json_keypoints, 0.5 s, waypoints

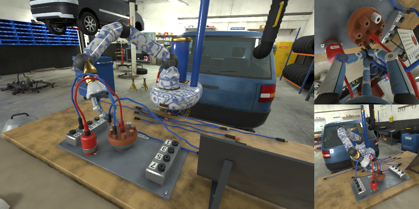R 581 -68 155, 20 59 -78, 22 75 63, 9, tips 0 -10 144, 14 4 145, -12 6 145. Base. Camera 965 318 432, -84 -37 -39, -42 91 3
{"arm": {"points": [556.7, -139.1, 248.4, 578.1, -78.8, 145.9, 584.4, -57.1, 164.1], "thumb": [0.0, -9.7, 143.8], "index": [13.7, 4.4, 145.0], "middle": [-11.9, 6.2, 144.9]}, "base": [0.0, 0.0, 0.000]}

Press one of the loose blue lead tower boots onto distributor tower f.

{"arm": {"points": [558.0, -134.1, 245.4, 580.9, -70.6, 145.6, 585.4, -55.7, 158.2], "thumb": [0.0, -6.5, 142.1], "index": [-6.3, 3.3, 135.0], "middle": [5.1, -0.8, 134.9]}, "base": [0.1, 0.0, 0.000]}
